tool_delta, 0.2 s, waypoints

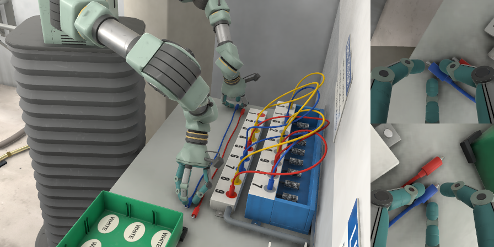R 35 708 782, -11 87 -48, -98 -19 -11, 25, tips 0 -20 147, 18 10 146, -18 10 147. L 230 708 1332, 25 87 42, 69 14 -71, 24, tips 0 20 147, 17 -10 146, -18 -10 147. Base. Camera 730, 2 52 85, 100 -4 0

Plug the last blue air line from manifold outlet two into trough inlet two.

R495504502491508501501t500500500i500500500m500500501 L492494501512508498500t500500499i500500500m500500500 B500500500
